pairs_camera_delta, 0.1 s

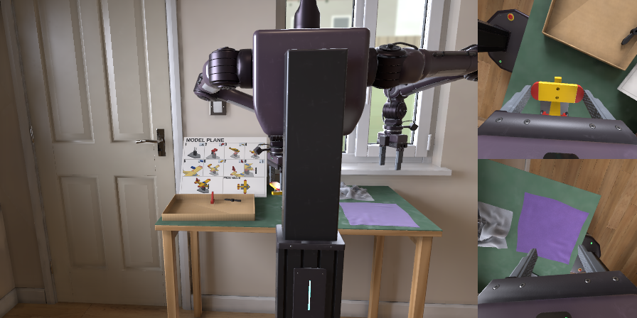R 582 21 1277, 1 98 21, 27 20 -94, 76. L 155 100 1335, 1 98 22, -27 -21 94, 97. Base. Camera 514, -1 -98 -21

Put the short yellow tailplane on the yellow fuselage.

R: position x=+0 y=+0 z=+0 rotation rx=+0.0 ry=+0.0 rz=-0.1 | L: position x=+0 y=+5 z=+1 grip=-10 | base forward=+0 left=+0 turn_left=+0.0
